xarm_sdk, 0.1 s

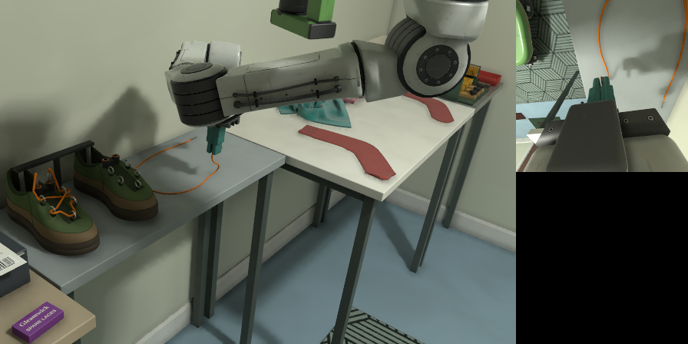R 803 95 90, -1 6 -100, 90 43 2, 5. Camera -203 718 664, 70 -54 -47, -56 -82 10
arm.set_servo_cartesian([802.5, 94.9, 90.2, 179.1, -3.3, 115.5])
arm.set_gripper_position(42)

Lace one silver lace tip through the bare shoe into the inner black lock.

arm.set_servo_cartesian([780.3, 150.2, 105.0, 178.6, -6.8, 118.0])
arm.set_gripper_position(0)
